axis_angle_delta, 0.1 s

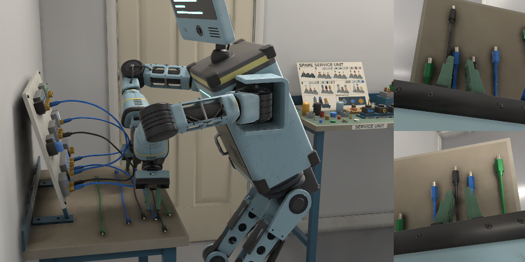R 402 -256 37, 12 -64 -76, -99 -13 -5, 21. L 382 208 34, 8 67 -74, 99 -11 1, 21. Base. Camera 611 1815 674, -22 -95 -23, -97 22 1

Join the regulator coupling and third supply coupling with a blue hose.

right position: 2.9 -0.3 0.3; rotation: -0.46 0.23 -0.85 7.0
left position: 4.2 0.5 0.1; rotation: 0.36 0.09 0.93 4.8
base: 0.0 0.0 0.0
